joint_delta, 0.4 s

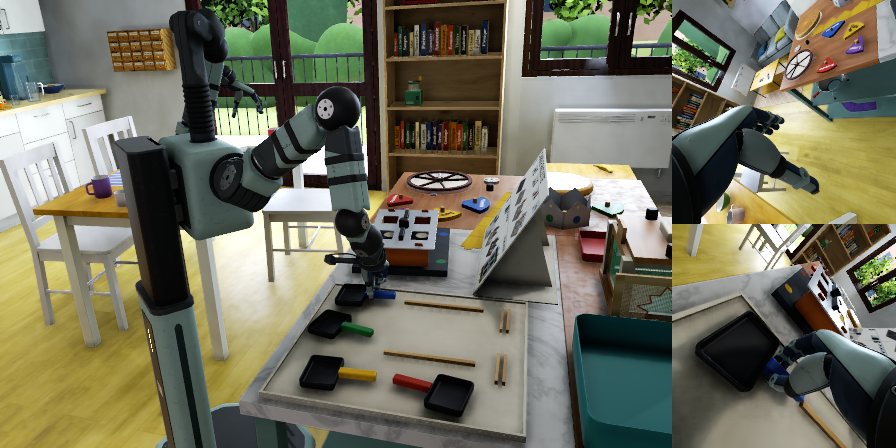R joints 147 37 -59 127 -49 -14 -99, 291 -385 881, 0 1 -100, 74 68 0, 13, tips 13 25 104, 19 50 105, 5 50 105, -9 34 52. L joints 160 -7 -86 110 -78 -31 -15, 346 422 1201, 0 0 -100, -100 0 0, 81, tips 13 10 103, 18 -89 104, 3 -89 105, -11 -90 102. Torso joints 719. Base. Camera -368 -1379 1518, 46 81 -36, 86 -51 -5

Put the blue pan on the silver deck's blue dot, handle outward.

R561403498515494453587487t502519493i499490496m499490496r500500497 B500500500
